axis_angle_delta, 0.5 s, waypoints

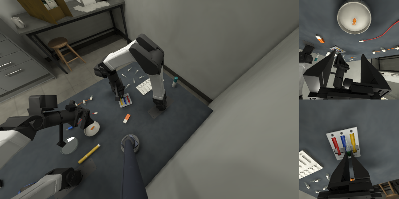R 279 -131 40, -3 1 -100, 31 95 0, 10. L 245 100 100, 17 -58 -80, 94 34 -5, 75. Camera -110 -43 628, 37 -32 -87, -66 -75 0

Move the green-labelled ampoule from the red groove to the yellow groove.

right position: 0.4 1.2 -1.2; gripper: 1.0
